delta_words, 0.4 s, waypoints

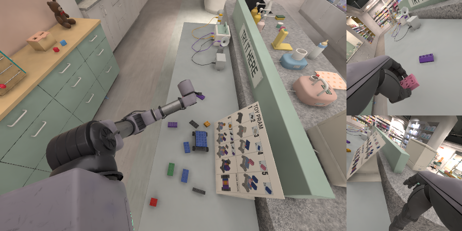R 345 579 -257, 1 97 26, 76 -18 63, 96, tips 15 -12 123, 26 105 124, 5 106 125, -16 106 122, -40 102 103. L 96 674 584, 1 100 1, -14 1 -99, 25, tips 15 -28 124, 22 -69 125, 5 -69 125, -12 -42 56, -28 -39 52. Base. Head 68 57. Camera 770, 0 84 54, 100 0 0

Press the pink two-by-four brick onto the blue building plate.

R right 0 tipaway 0 L right 17 up 5 near 38 ccw 4 close 14t504470488i499517495m500516493r500501500l500499499 B500500500
